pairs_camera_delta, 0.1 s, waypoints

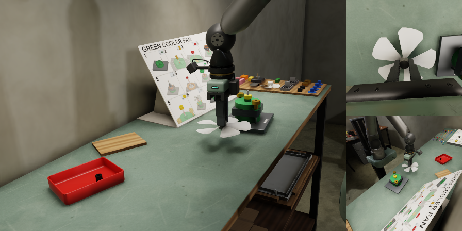R 137 11 939, 7 94 33, 43 -32 85, 20. Base. Camera 404, -7 -94 -33

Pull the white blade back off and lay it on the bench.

position x=-6 y=+53 z=+3 rotation rx=-0.1 ry=-0.1 rz=+0.3 grip=-20 | base forward=+0 left=+0 turn_left=+0.0
